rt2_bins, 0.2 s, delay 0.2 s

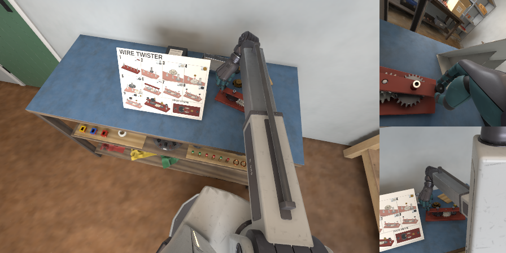R 614 409 920, 0 0 -100, -95 31 0, 21, tips 15 28 122, 24 65 123, 6 64 123, -9 32 78, -18 32 70. Base. Head 34 63. Camera 6 209 1663, 37 26 -89, 57 -82 0

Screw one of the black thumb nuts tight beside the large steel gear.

0 129 128 128 127 128 38 245 128 129 128 128 127 128 128 127 128 128 128 126 128 128 126 128 128 128 128 128
